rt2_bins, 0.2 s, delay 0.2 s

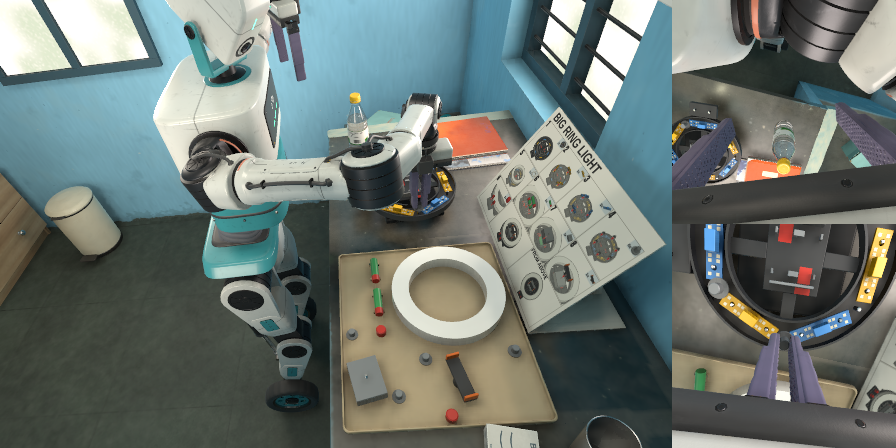R 465 -93 93, 0 0 -100, 100 4 0, 12. L 184 223 342, 0 0 -100, -35 94 0, 128. Base. Camera 294 -822 789, -4 70 -71, 99 -6 -11

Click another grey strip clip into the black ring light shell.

0 128 128 122 128 128 128 254 128 128 128 128 128 128 0 128 128 128
